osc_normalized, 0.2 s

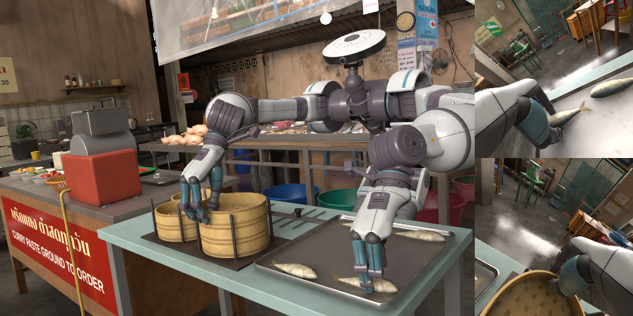R 1044 60 112, 2 2 -100, 100 -1 2, 3, tips 21 46 153, 31 70 154, 5 69 154. L 972 437 24, 0 0 -100, -99 -16 0, 17, tips 21 -32 153, 23 -85 154, 9 -54 91. Base. Camera 1598 749 379, -69 -71 -15, -70 71 -11

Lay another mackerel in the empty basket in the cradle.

[0.000, 0.000, 0.000, 0.000, 0.000, 0.000, 0.78, -0.001, -0.045, -0.002, 0.000, 0.044, 0.003, 0.000, 0.039, 0.001, 0.000, 0.000, 0.000, 0.000, 0.000, 0.000, 0.98, 0.003, -0.015, 0.000, 0.004, 0.015, -0.002, 0.000, 0.001, -0.013, 0.000, 0.000, 0.000]
